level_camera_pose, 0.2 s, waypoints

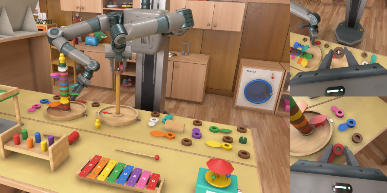R -450 620 1476, -53 79 -31, -50 0 87, 49. L -127 357 1279, -7 78 62, 99 0 11, 49. Base. Camera 639, 2 37 93, 100 -4 0
R387655619447579469450500587049 L468589570493578562599500511049 B500500500

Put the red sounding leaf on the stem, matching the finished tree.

R387655619447579469450500587009 L468599570493579562599500511039
